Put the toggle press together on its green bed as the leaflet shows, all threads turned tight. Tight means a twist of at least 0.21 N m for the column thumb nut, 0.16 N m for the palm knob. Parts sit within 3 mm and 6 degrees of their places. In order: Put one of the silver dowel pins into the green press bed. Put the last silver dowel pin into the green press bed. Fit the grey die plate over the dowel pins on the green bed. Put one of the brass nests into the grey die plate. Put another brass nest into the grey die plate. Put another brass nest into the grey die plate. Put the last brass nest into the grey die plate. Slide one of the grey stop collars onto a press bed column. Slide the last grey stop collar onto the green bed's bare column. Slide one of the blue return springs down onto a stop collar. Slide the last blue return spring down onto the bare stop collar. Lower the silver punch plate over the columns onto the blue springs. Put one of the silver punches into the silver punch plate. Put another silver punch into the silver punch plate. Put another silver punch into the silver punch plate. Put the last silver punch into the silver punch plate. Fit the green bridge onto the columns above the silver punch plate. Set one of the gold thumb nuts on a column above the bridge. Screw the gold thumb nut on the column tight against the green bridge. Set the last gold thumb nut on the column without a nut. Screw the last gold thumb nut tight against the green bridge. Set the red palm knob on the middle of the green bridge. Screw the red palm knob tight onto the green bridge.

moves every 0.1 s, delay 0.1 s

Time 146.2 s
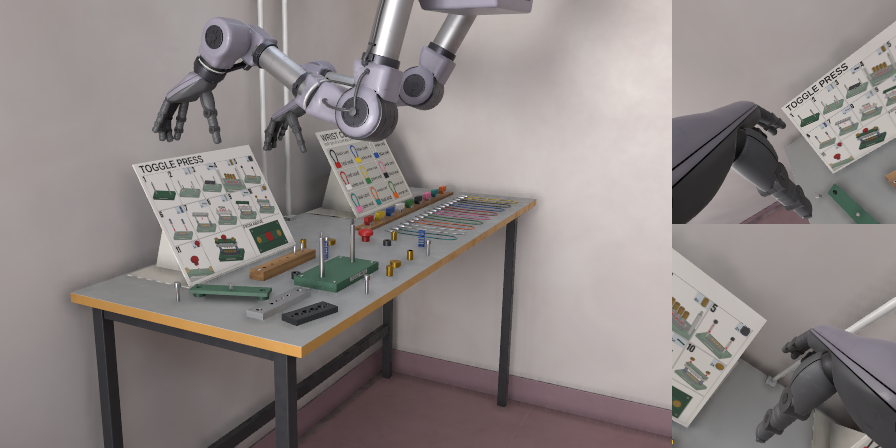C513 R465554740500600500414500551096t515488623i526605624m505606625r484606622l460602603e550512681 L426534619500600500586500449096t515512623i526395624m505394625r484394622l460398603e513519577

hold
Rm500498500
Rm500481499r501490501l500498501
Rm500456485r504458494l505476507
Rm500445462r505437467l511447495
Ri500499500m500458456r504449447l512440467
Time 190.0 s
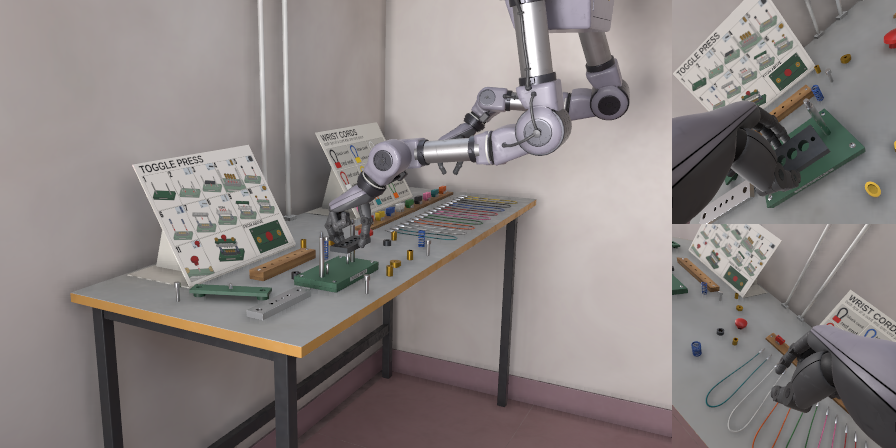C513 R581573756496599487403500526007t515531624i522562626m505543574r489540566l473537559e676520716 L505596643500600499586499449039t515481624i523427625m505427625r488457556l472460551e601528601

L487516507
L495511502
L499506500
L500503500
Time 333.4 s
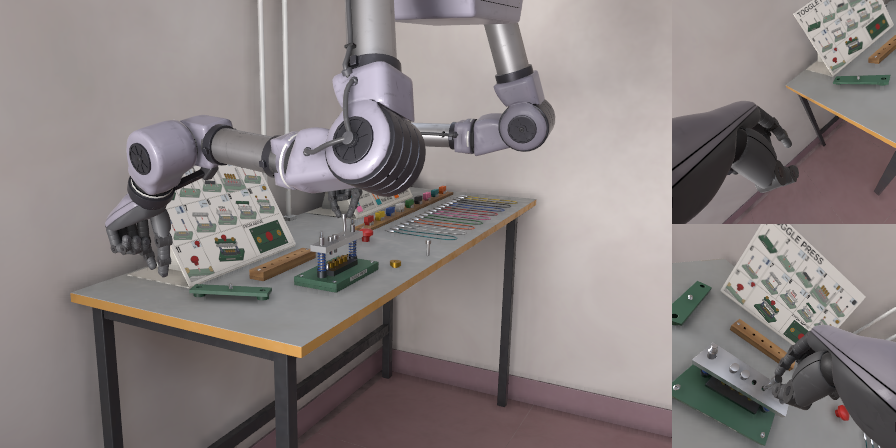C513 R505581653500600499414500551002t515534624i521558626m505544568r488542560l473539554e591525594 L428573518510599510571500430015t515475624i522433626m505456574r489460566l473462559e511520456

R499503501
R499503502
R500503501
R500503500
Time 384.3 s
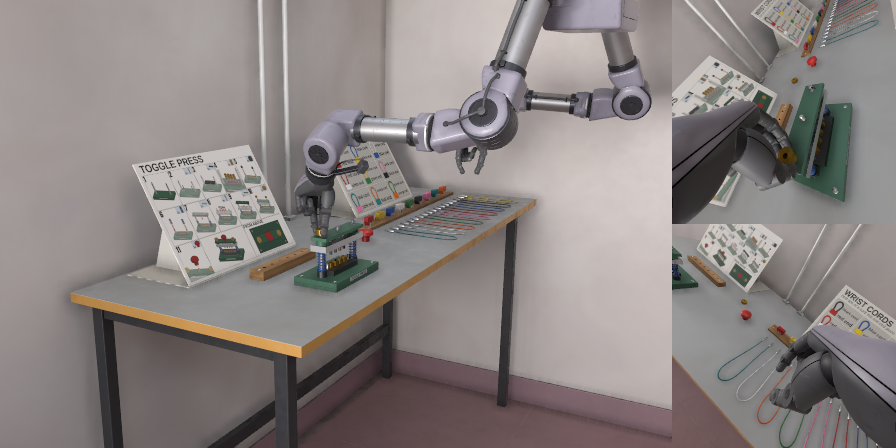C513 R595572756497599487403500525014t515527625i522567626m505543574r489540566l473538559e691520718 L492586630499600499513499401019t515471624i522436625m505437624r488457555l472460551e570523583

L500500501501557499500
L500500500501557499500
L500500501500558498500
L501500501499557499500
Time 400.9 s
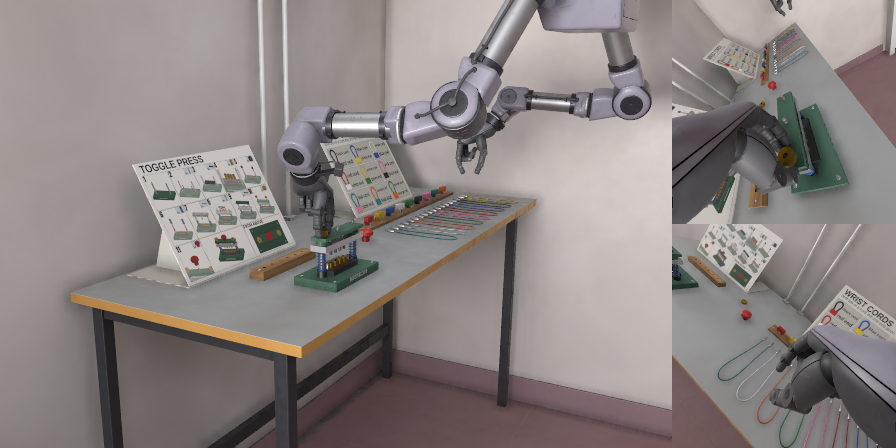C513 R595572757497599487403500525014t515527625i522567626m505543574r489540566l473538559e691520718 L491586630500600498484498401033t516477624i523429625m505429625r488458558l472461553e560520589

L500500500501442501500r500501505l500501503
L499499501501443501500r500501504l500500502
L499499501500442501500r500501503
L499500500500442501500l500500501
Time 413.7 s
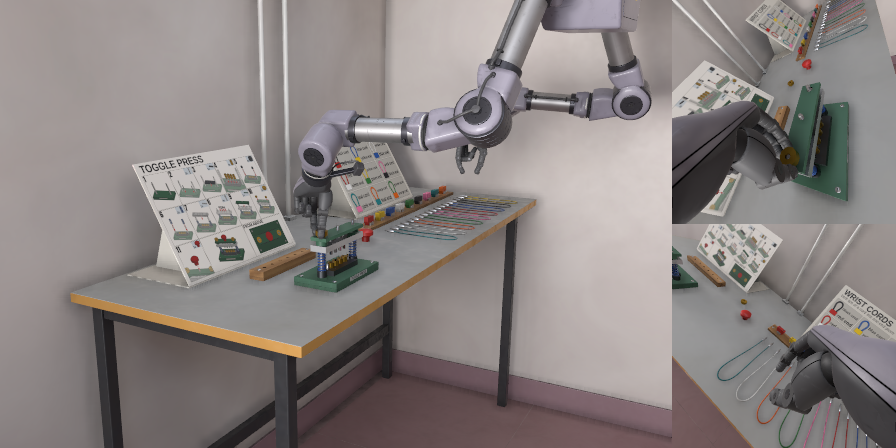C513 R595572757497599487403500525014t515527625i522567626m505543574r489540566l473538559e691520718 L491586631500600500517500401020t514473625i522437626m505439625r489460566l473462559e568522584

L501501500500500500500t504490498
L501501500t503489498i500505499
Lt503489497
Lt503488497i499506498
Lt503487497
Lt502489497i500505498m500498500
Lt502492497i500501498m500494500
Lt502497497i500497498m500491500
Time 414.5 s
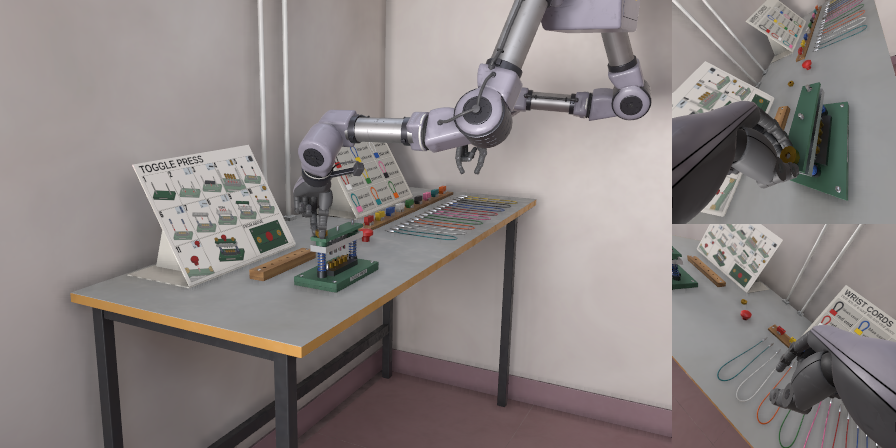C513 R595572756497599487403500525014t515527625i522567626m505543574r489540566l473538559e691520718 L491586630499600500517500401020t516472625i522436626m505438625r489460566l473462559e568522584

Lt502500497i501495498m500492500
Lt502501498i501494499m500495500
Lt501502499m500496500
L500499501t500502500i500497501
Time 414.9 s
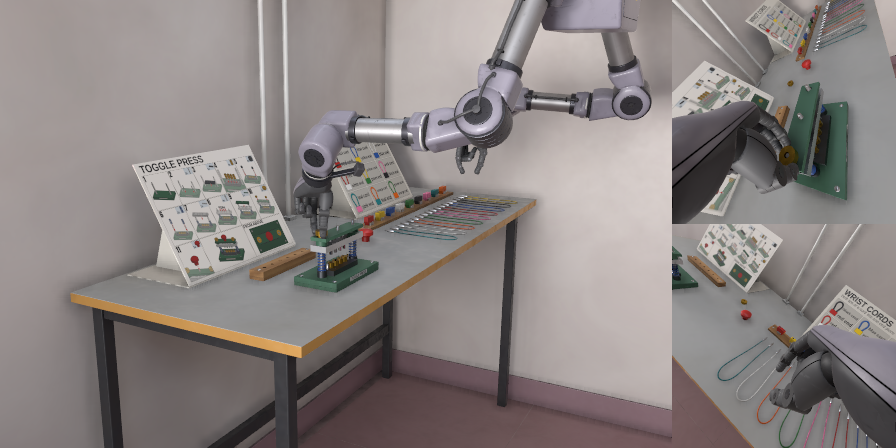C513 R595572756497599487403500525014t515527625i522567626m505543574r489540566l473538559e691520718 L491587630500600500517500401027t517473623i522432624m505430625r489460566l473462559e568522584

L500496501t500502500
L500493500t499502501i500500501
L499488500t499502501m500501500
L500487500500498500500t498502501
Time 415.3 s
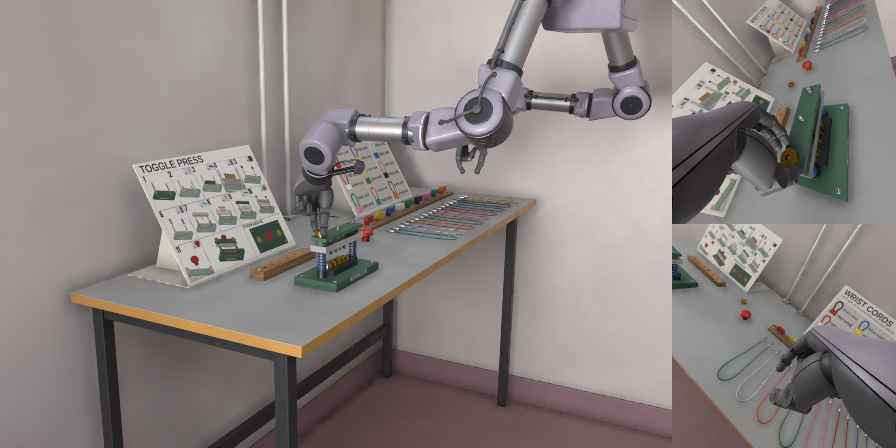C513 R596572757497599487403500525014t515527625i522567626m505543574r489540566l473538559e691520718 L491585631500600500517500401034t517476623i523428625m505427625r489460566l473462559e568522583

L500492500500491500500
L501498500500485500500t499501501
L501500500500482500500
L500500500500482500500
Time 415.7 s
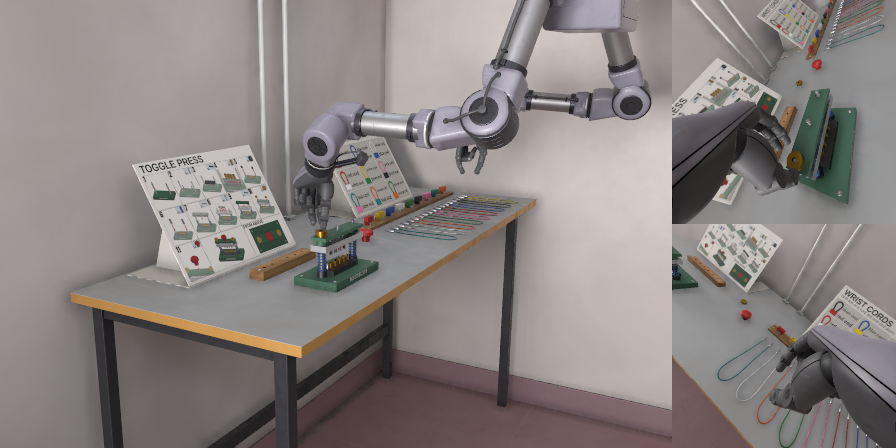C513 R596572757497599487403500525014t515527625i522567626m505543574r489540566l473538559e691520718 L491581630500600500528500404035t515478624i523428625m505428625r489460566l473462559e571522581

L499500500500482500500
L500500500500482500500
L501500500500482500500
L500500500500482500500
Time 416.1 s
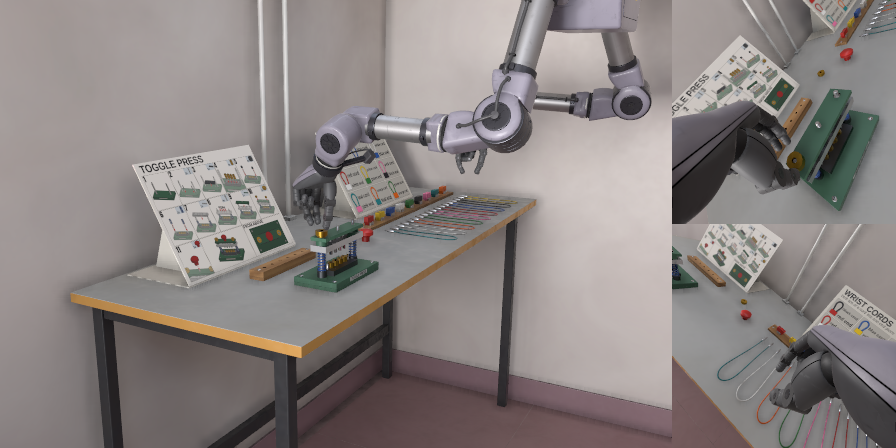C513 R595572757497599487403500525014t515527625i522567626m505543574r489540566l473538559e691520718 L491581631500600500553500415035t515478625i523428625m505428625r489460566l473462559e577525582

L500500501500482500500
L500500500500482500500
L500500500500482501500
L500500500500482501500
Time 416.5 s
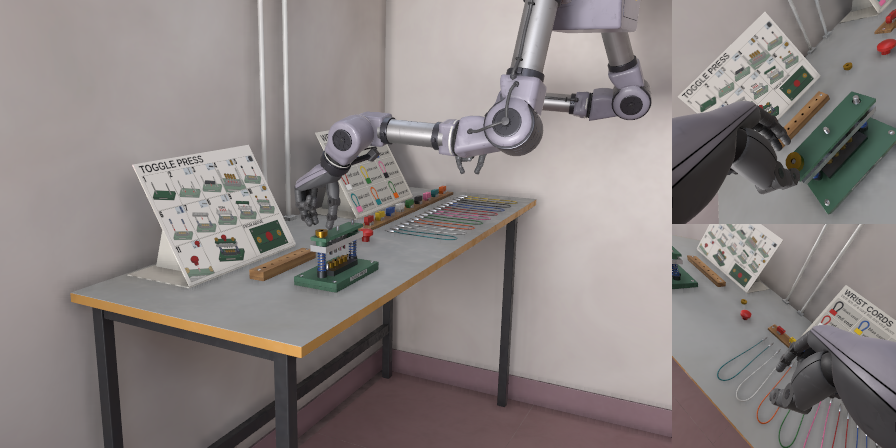C513 R596572757497599487403500525014t515527625i522567626m505543574r489540566l473538559e691520718 L491581631501600500574500432035t515478625i523428625m505428625r489460566l473462559e583527585

L501500501500482500500
L500500500499482500500
L500500500499482500500
L500501501500484500500
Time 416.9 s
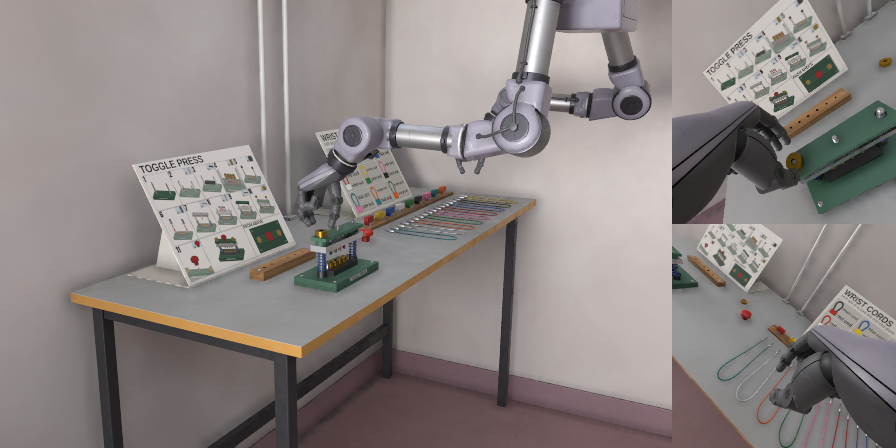C513 R596572757497599487403500525014t515527625i522567626m505543574r489540566l473538559e691520718 L491581631500600501587500452035t515478625i523428625m505428625r489460566l473462559e588528590

L500504500
L500507500
L500508500499500500500
L500508500
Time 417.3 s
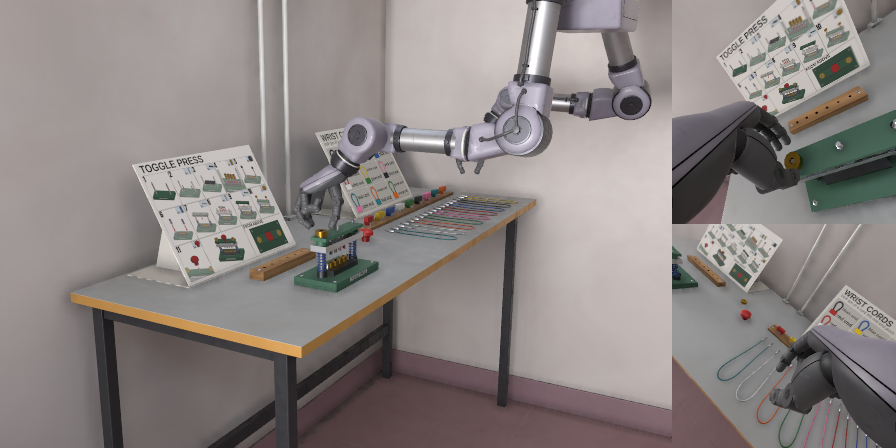C513 R595572757497599487403500525014t515527625i522567626m505543574r489540566l473538559e691520718 L491583630500600500595500468035t515478625i523428625m505428625r489460566l473462559e590529594

L500508500
L500507500
L500504500
hold
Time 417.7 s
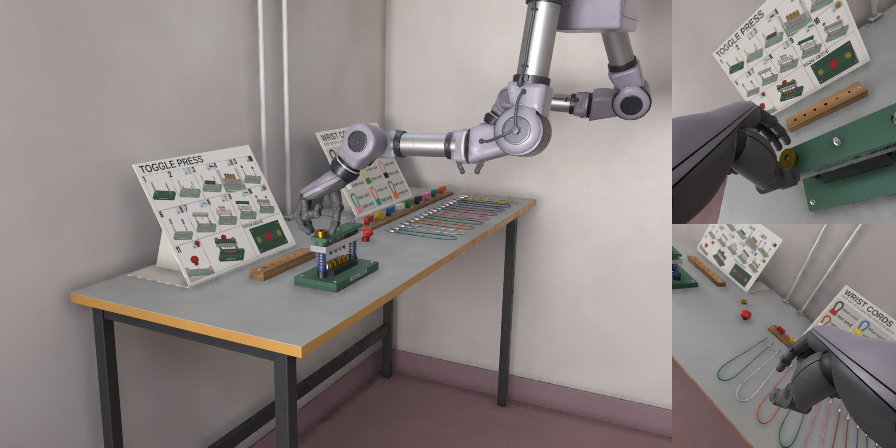C513 R596572757497599487403500525014t515527625i522567626m505543574r489540566l473538559e691520718 L491586631500600500595500468035t515478625i523428625m505428625r489460566l473462559e589529595

hold
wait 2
L501500501
hold
hold
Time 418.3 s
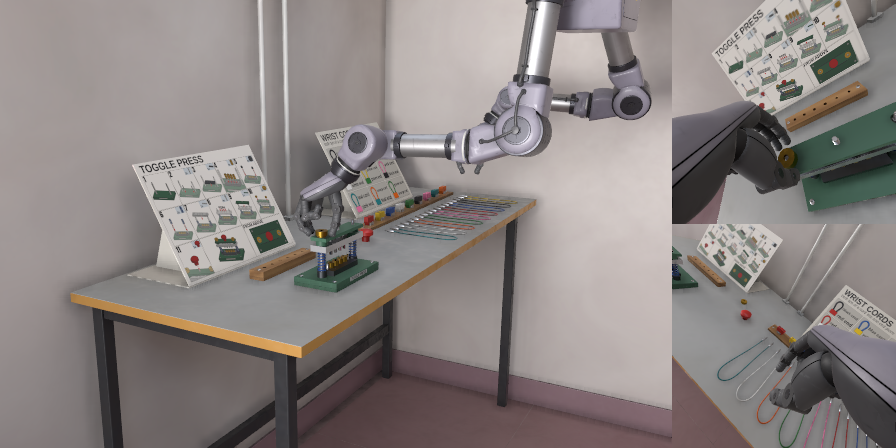C513 R596572757497599487403500525014t515527625i522567626m505543574r489540566l473538559e691520718 L491586631500600500595500468035t515478625i523428625m505428625r489460566l473462559e590529595

hold
Lt500497500i500502500m500502500
L500500500500502500500t500493500i500505500m500505500
Lt500495500i499508500m500508500
L500500499500502500500t500495500i500504500m500504500
L499500499500503500500t500500499i500504500m500504500
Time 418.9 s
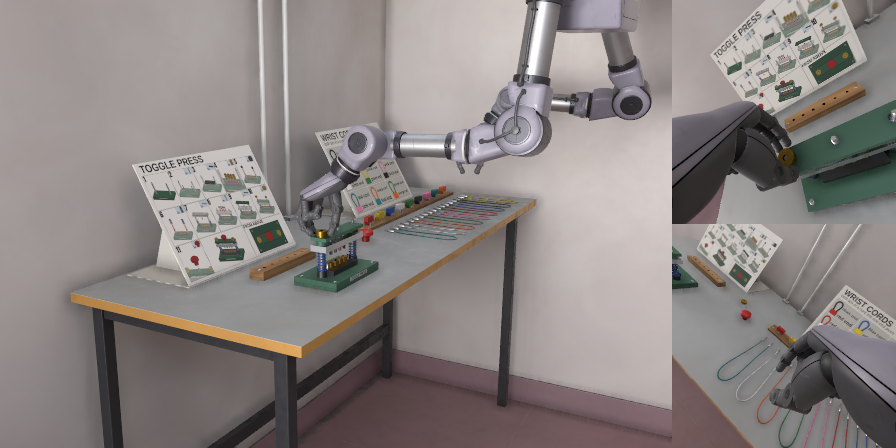C513 R596572757497599487403500525014t515527625i522567626m505543574r489540566l473538559e691520718 L491586631500600500594500466026t515474625i522433625m505433625r489460566l473462559e590529595

L499500499500503500500t500497499i500501500m500501500
L499501500500503500500t501487497i500505499m500505499r500500498l500500499
L500501500500505500500t502476493i499509497m500508496r500500497l500500497
L499500500500512500500t502476492i499510497m500509496
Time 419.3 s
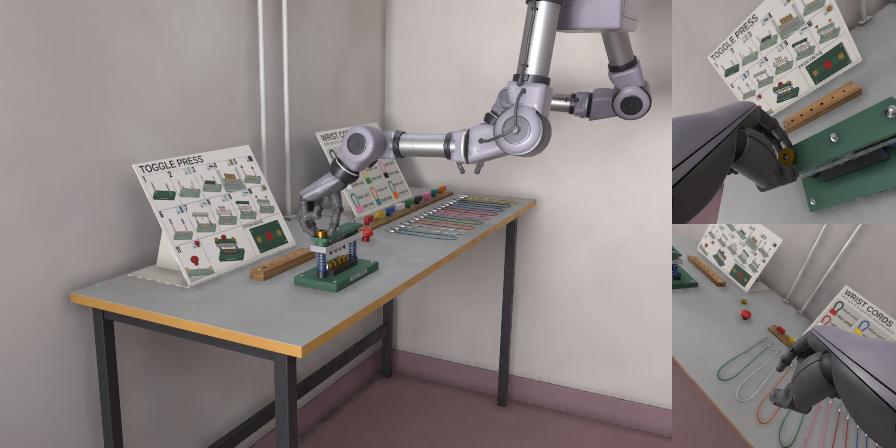C513 R596572757497599487403500525014t515527625i522567626m505543574r489540566l473538559e691520718 L491586631500600500593500462022t516474624i522436625m505437625r489460565l473462559e589529594

L499500500500520500500t502474491i499511497m500509496r500500497
L499500500500535500500t501472489i499512495m500510495r500500497l500500498
L499501501500549500500t500471488i499514495m500511495l500500498
L499501501501557500500r500500497l500500498
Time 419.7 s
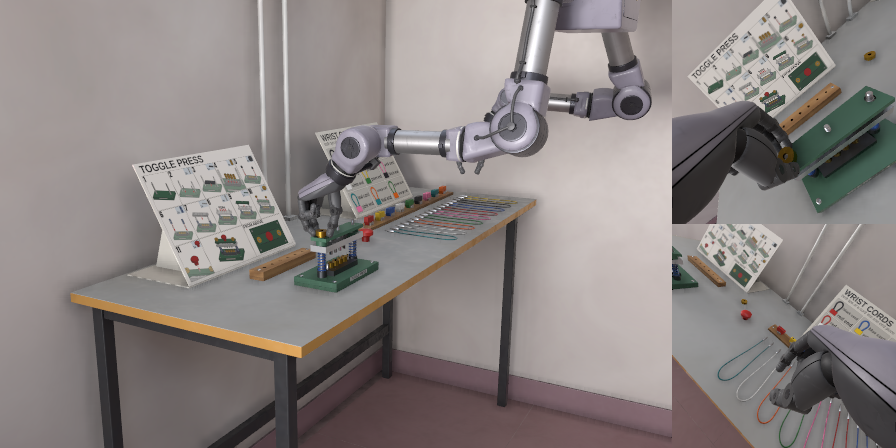C513 R596572756497599487403500525014t515527625i522567626m505543574r489540566l473538559e691520718 L492586630500600499577499437019t518471624i522437625m505438624r489460561l473462556e585528588

L500501502501555499500m500509496l500499498
L501500503501545499500t499472489m500507497r500499497l500499498
L502500503501532499500t498475491i499514496m500505498l500499498
L502500502501526499500
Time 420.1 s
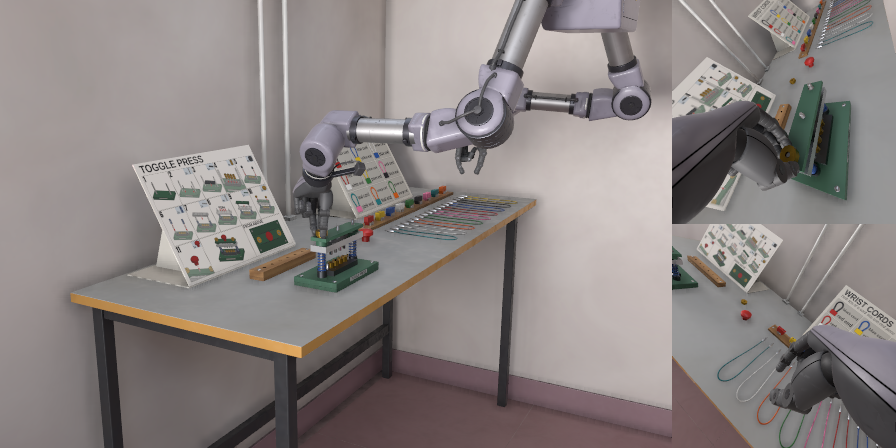C513 R595572756496599487403500525014t515527625i522567626m505543574r489540566l473538559e691520718 L491586630500600499514499401017t518471624i522435625m505441623r488460558l473461553e567522584

L502500502500525499500t497476491i499515495m500504498r500499499l500499498
L503501502500525499500t497477492i499515495m500503498
L503501503500525500500t496479492i499515495r500499499l500499499
L503501502500525500500r500499499
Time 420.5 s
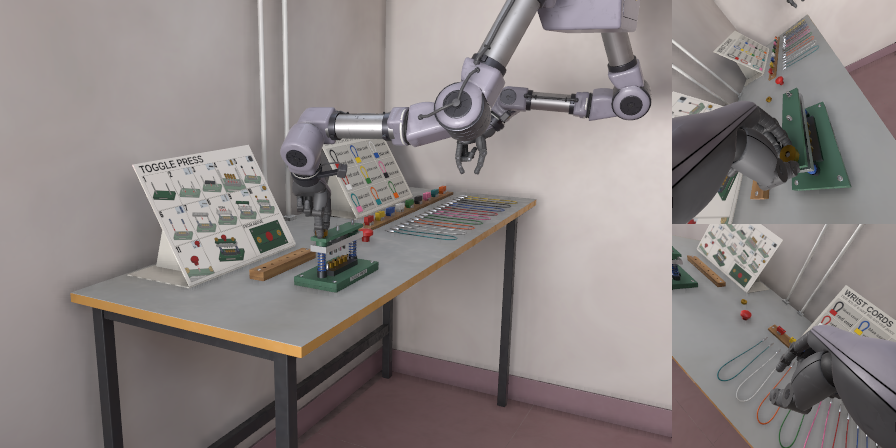C513 R595572756497599487403500525014t515527625i522567626m505543574r489540566l473538559e691520718 L491586630500600500483500401018t519470624i522434625m505441623r488458557l472460551e558519590

L503501502500526499500t494479493m500503499
L504501502500526499500t494477492
L505501501500525499500t500476492i499518495m500504499
L505501500499525499500
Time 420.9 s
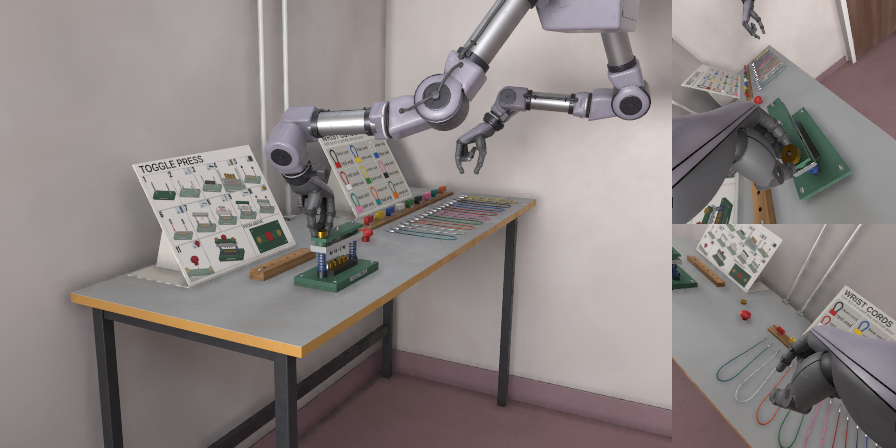C513 R595572757496599487403500525014t515527625i522567626m505543574r489540566l473538559e691520717 L490586631499600500446500416015t512469623i522435625m505443623r488457556l472460551e550515599

L506501499499524499500t504478493m500501500
L506501497499516499500t508484495i499514496m500500501
L505501496t509488497i499511497m500498502
Lt508492498i499509497m500499500
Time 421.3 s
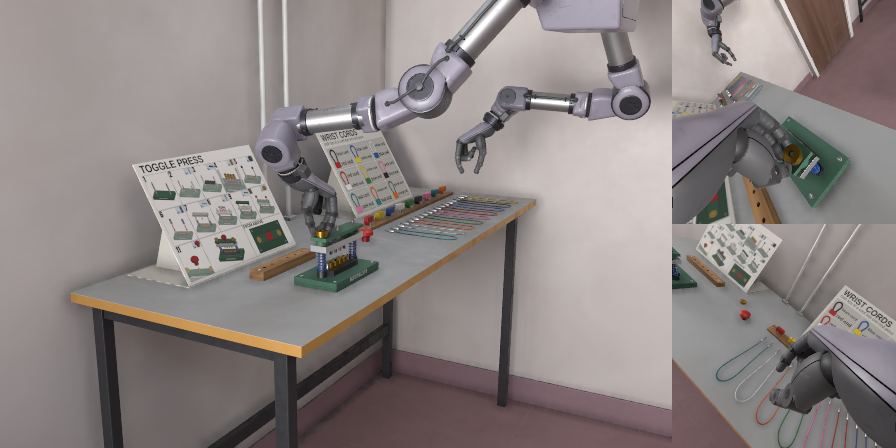C513 R595572757496599487403500525014t515527625i522567626m505543574r489540566l473538559e691520718 L490586632499600501424500435010t509465623i522437626m505445623r488457556l472460551e544511608

Lt507495499i499507498m500498500
Lt505496499i500505498
L505501495499499499500t501498500i500501500m500500501
L505501494499498499500t500499499i500499500
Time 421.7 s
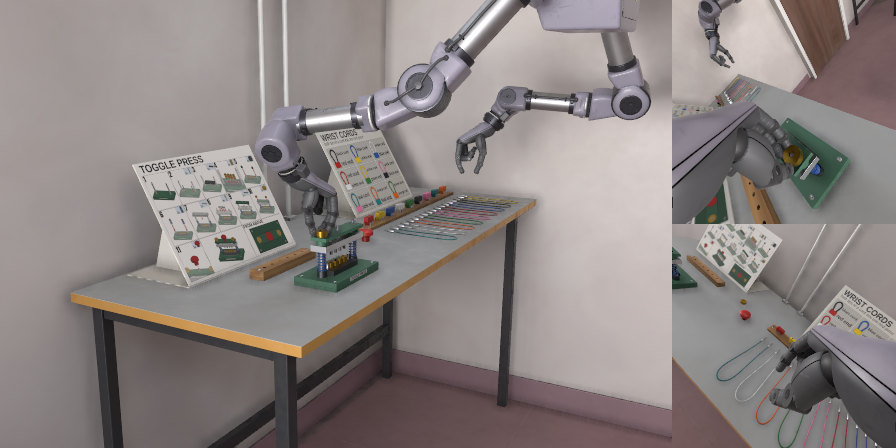C513 R595572757496599487403500525014t515527625i522567626m505543574r489540566l473538559e691520718 L491586632499600501423500436014t510468624i522437625m505443623r488457556l472460551e544511608

L504501495499498499500
L503501497499497499500t502499500i500499500m500499500
L502501497499495499500i500499500
L502501497500493500500t503500500i500497500m500496500
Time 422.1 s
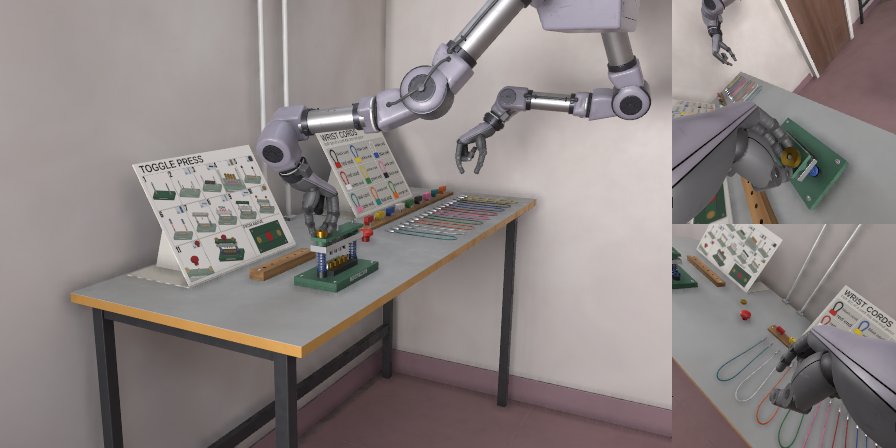C513 R595572757497599487403500525014t515527625i522567626m505543574r489540566l473538559e691520718 L491586631500600500426500433017t508471623i522435626m505442624r488457556l472460551e545511607

L502501497500487500500t505504500i501494500m500490500r500501503l500501502
L502501498500481499500t507509500i501493500m500485500r500501505l500501504
L502501499500474499500t508508500r500501505l500501504
L500500501500469500500t504504501i500498500m500495501r500501506l500501505
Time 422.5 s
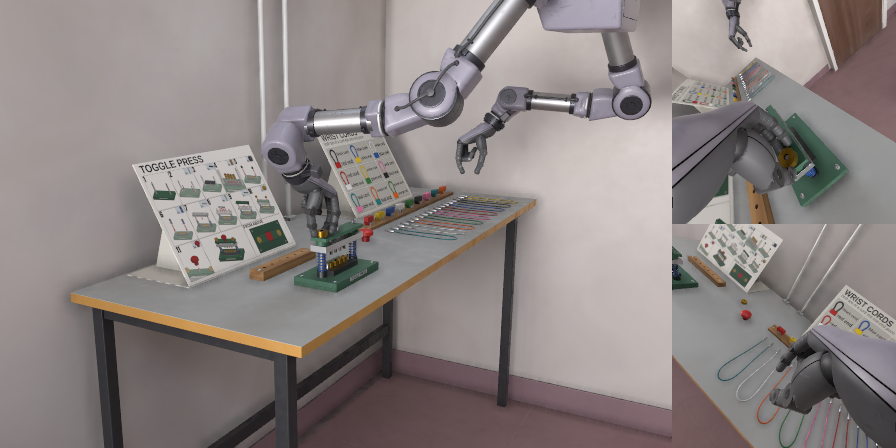C513 R596572756497599487403500525014t515527625i522567626m505543574r489540566l473538559e691520718 L492586631501600500442500419032t513477624i523429626m505430624r488458559l473461554e548514601

L500500500500467500500t501500501r500501505l500501504
L500500500501469501500r500501504l500501504
L500500500501481501500t499499500m500501500
L501500500501492500500
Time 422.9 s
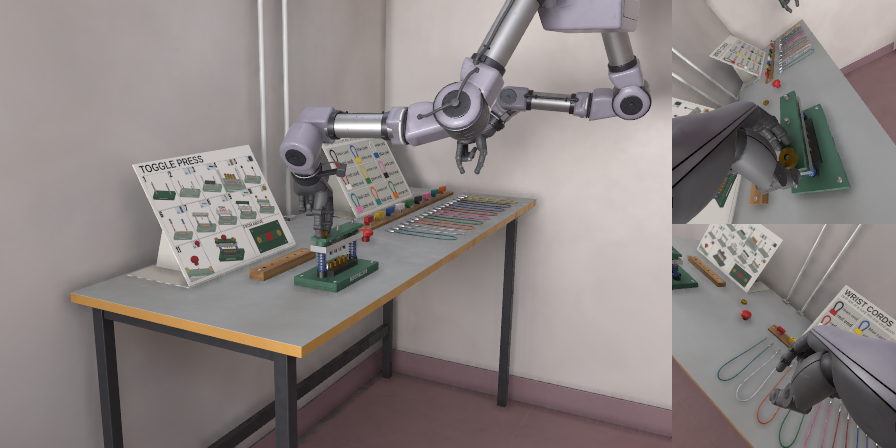C513 R596572757497599487403500525014t515527625i522567626m505543574r489540566l473538559e691520718 L492586631500600500483500402036t516479625i523428626m505428625r489460565l473462559e559519590

Lr500500501
L500500500
hold
hold
